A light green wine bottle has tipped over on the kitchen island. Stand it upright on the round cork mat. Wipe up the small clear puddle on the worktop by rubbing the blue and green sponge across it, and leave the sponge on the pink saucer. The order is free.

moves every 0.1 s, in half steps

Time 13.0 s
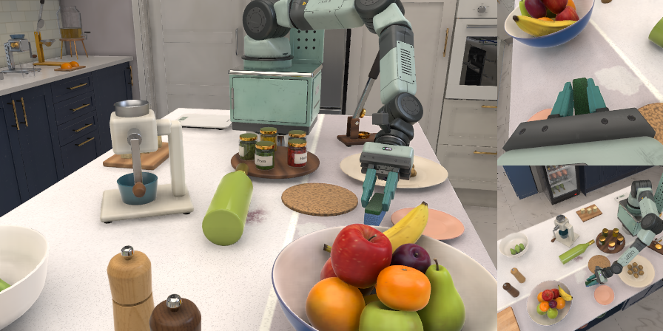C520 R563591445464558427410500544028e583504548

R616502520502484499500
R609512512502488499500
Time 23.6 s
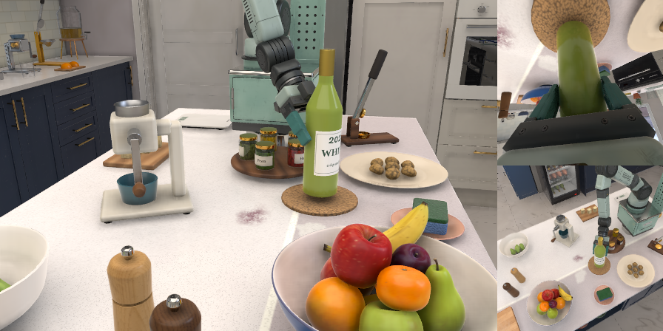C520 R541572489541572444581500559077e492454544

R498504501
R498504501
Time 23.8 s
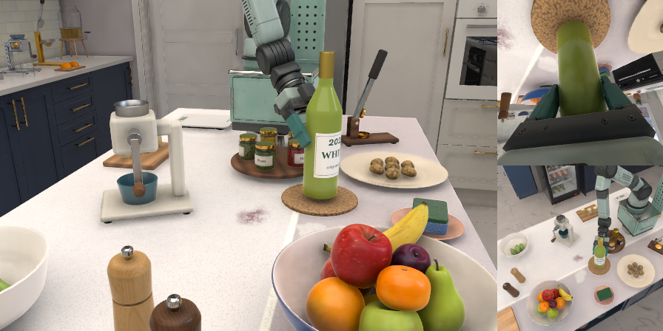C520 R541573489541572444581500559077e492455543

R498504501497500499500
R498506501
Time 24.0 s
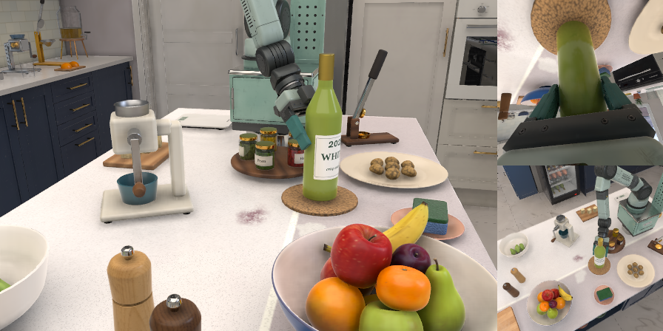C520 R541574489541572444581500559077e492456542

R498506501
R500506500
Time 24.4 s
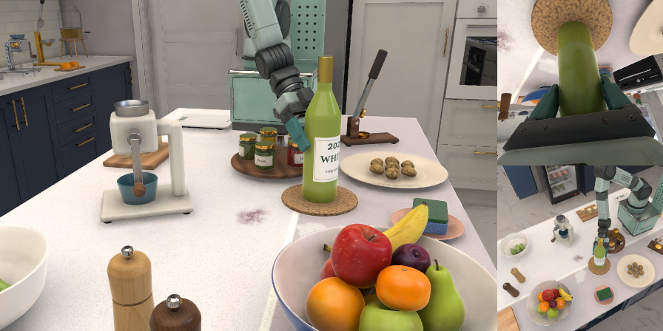C520 R540575489541572444580500559077e492458541

R500494500
hold
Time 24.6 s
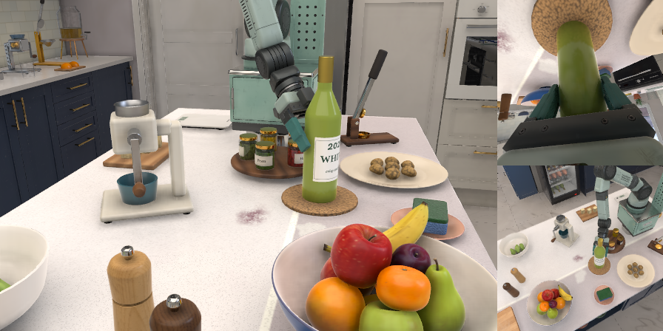C520 R541575489541572444581500559077e492457542

hold
hold
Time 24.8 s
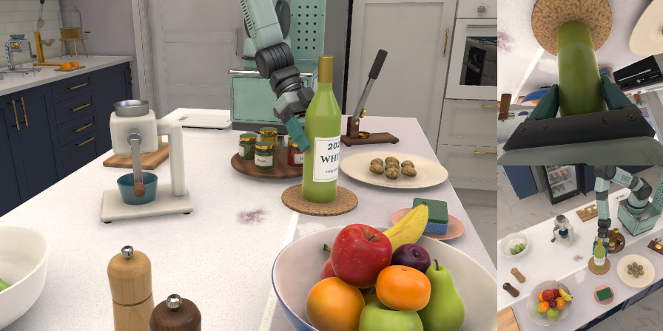C520 R541575489541572444581500559077e492457542

R500494500497500499517
R502500499500500500500
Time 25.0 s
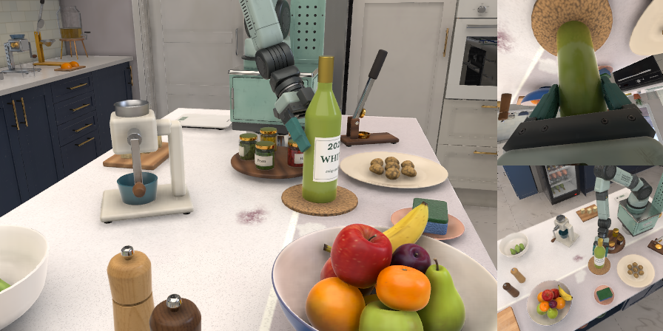C520 R541575488541572444580500559083e492457541

hold
hold
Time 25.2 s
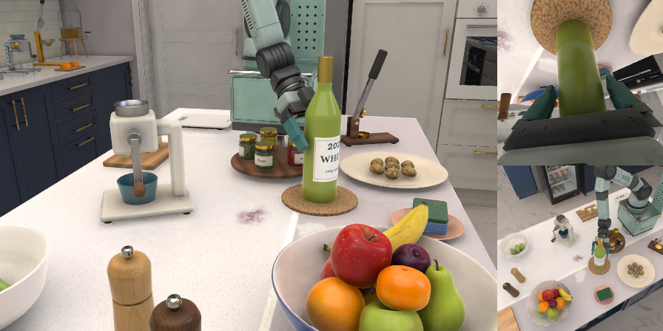C520 R541575488541572444580500559094e492457542

hold
R496498506
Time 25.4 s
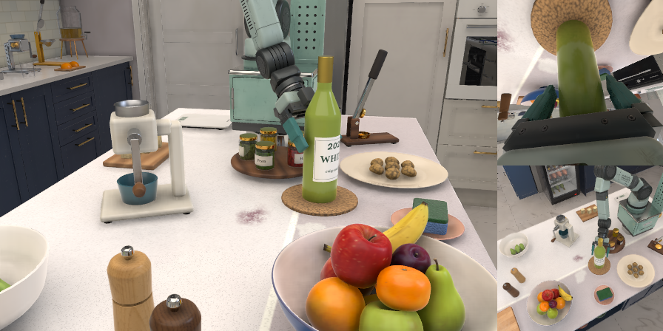C520 R541575489541572444580500559094e492457542

R488492515
R477482531
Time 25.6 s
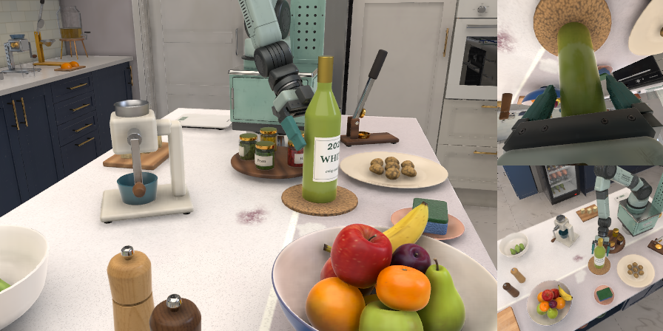C520 R539574490541572444581500559094e491456542

R465472547
R460466556
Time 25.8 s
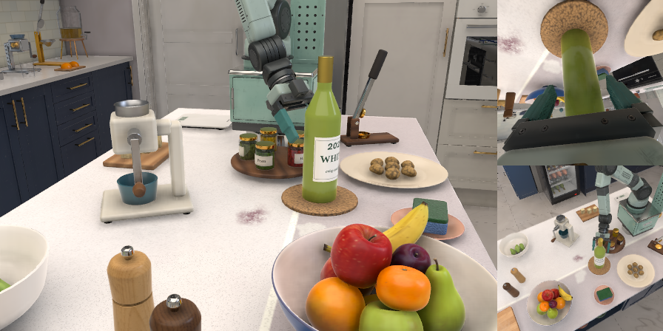C520 R535570496541572444581500559094e489453546

R456464559
R462468551
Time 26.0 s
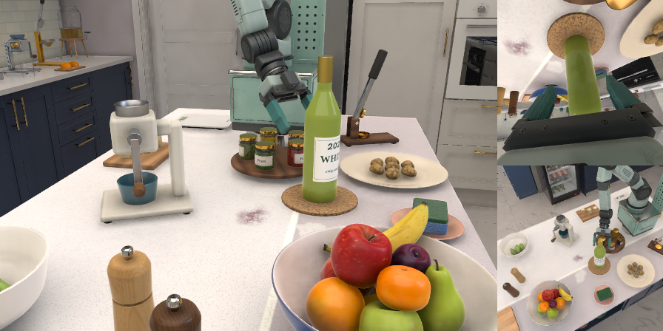C520 R531567502541572444581500559094e485449552

R472478537
R487488519
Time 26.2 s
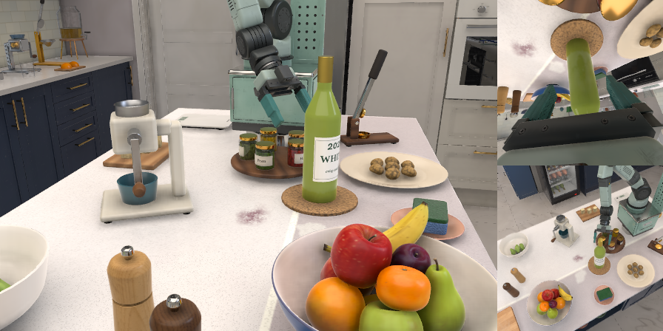C520 R529565505541572444581500559094e483446557

R494496508
hold
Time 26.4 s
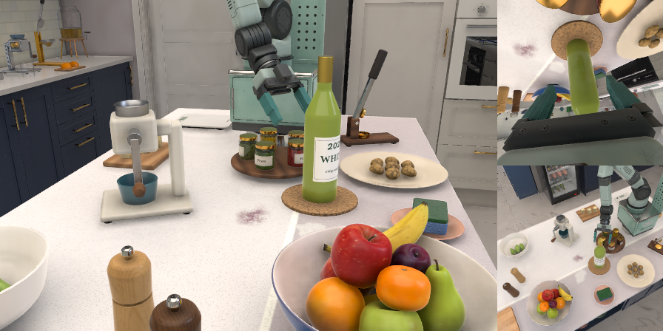C520 R528564506541572444581500559094e483446558

hold
hold
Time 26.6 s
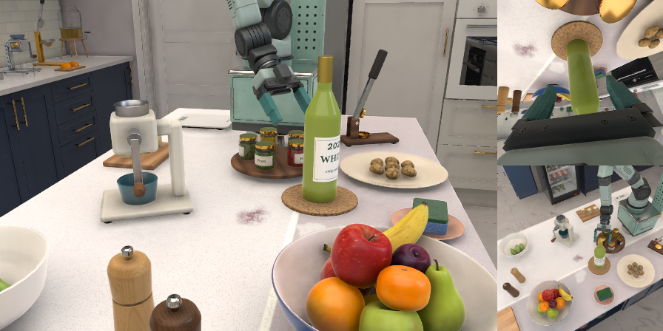C520 R528564506541572444581500559094e483446558

hold
hold
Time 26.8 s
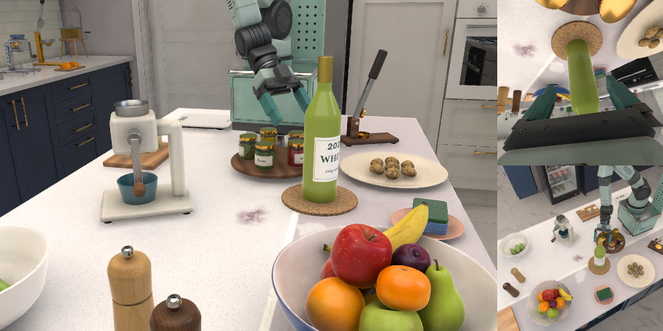C520 R528564506541572444581500559094e483446558

hold
hold
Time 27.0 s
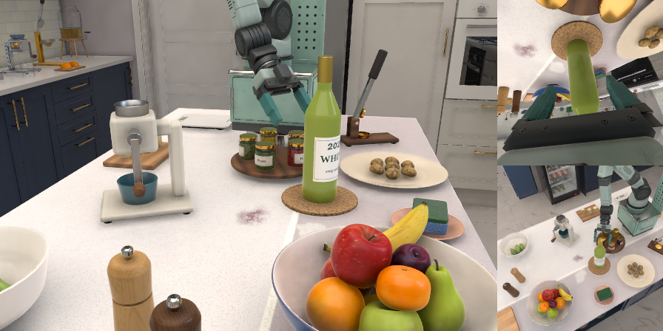C520 R528564506541572444581500559094e483446558

hold
hold
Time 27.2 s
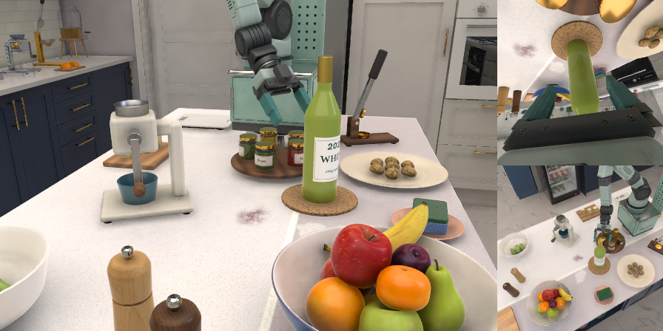C520 R528564506541572444581500559094e483446558

hold
hold
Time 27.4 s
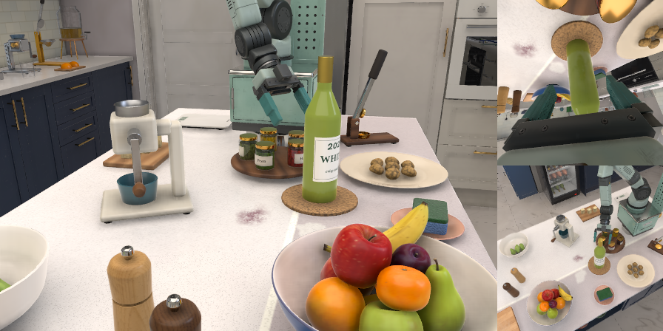C520 R528564506541572444581500559094e483446558

hold
hold
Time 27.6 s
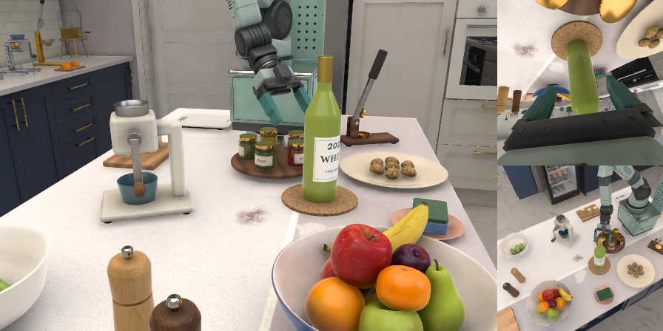C520 R528564506541572444581500559094e483446558

hold
hold
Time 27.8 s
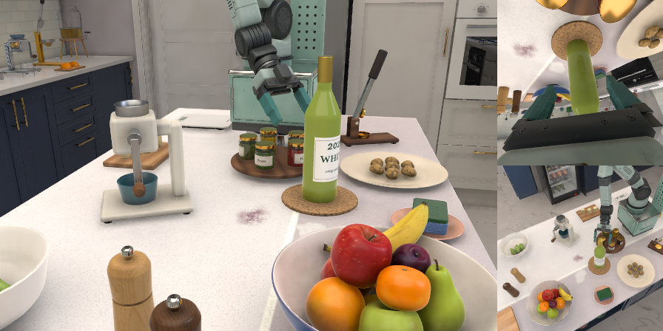C520 R528564506541572444581500559094e483446558

done
